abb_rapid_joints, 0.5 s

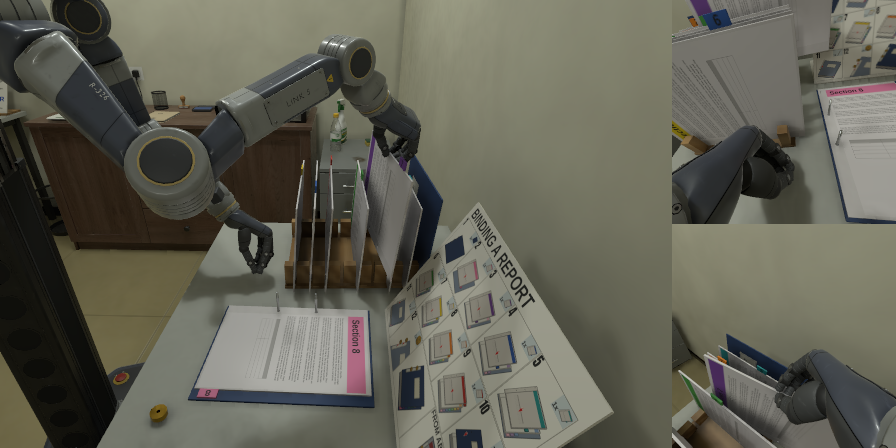R joints 36 59 -54 74 51 -66 33, 655 -171 321, 4 42 -91, 100 -8 1, 0, tips 16 43 122, 21 56 125, 4 56 124, -12 55 121, -27 54 109. L joints 19 16 -84 82 -11 -55 85, 381 -105 50, -7 -39 -92, -99 -6 10, 0, tips 15 -42 124, 22 -51 126, 4 -49 125, -12 -51 122, -28 -53 109. Torso joints 680. Base. Camera 339 -854 561, 26 84 -48, 96 -29 1
T_ROB_R: MoveAbsJ [35.7,59.0,-53.7,74.2,50.7,-66.3,33.1], vmax, fine, tool0;
T_ROB_R: g_MoveTo 0.0;
T_ROB_R: Set_thumb [15.9,43.1,122.4];
T_ROB_R: Set_index [21.0,56.4,124.8];
T_ROB_R: Set_middle [3.6,55.6,124.0];
T_ROB_R: Set_ring [-12.4,54.7,121.2];
T_ROB_R: Set_little [-27.4,54.1,108.5];
T_ROB_L: MoveAbsJ [18.8,15.7,-84.2,81.5,-10.6,-54.6,85.2], vmax, fine, tool0;
T_ROB_L: g_MoveTo 0.0;
T_ROB_L: Set_thumb [14.7,-41.6,123.6];
T_ROB_L: Set_index [21.5,-51.3,125.5];
T_ROB_L: Set_middle [3.8,-49.3,125.0];
T_ROB_L: Set_ring [-12.3,-50.9,121.8];
T_ROB_L: Set_little [-27.8,-52.7,109.3];
Set_torso [680.3];
Set_base [0.0,0.0,0.0];

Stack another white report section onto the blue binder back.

T_ROB_R: MoveAbsJ [49.6,59.1,-49.9,74.2,60.9,-72.1,17.0], vmax, fine, tool0;
T_ROB_R: Set_thumb [17.5,61.7,113.7];
T_ROB_R: Set_index [19.8,43.2,119.4];
T_ROB_R: Set_middle [4.1,50.5,121.6];
T_ROB_R: Set_ring [-12.5,53.6,120.9];
T_ROB_R: Set_little [-27.4,53.9,108.5];
T_ROB_L: MoveAbsJ [18.8,15.7,-84.1,81.5,-10.6,-54.5,85.2], vmax, fine, tool0;
T_ROB_L: g_MoveTo 0.3;
T_ROB_L: Set_thumb [15.4,-44.4,123.2];
T_ROB_L: Set_index [21.3,-49.1,124.7];
T_ROB_L: Set_middle [3.8,-48.8,124.8];
T_ROB_L: Set_ring [-12.3,-50.8,121.8];
T_ROB_L: Set_little [-27.7,-52.7,109.3];
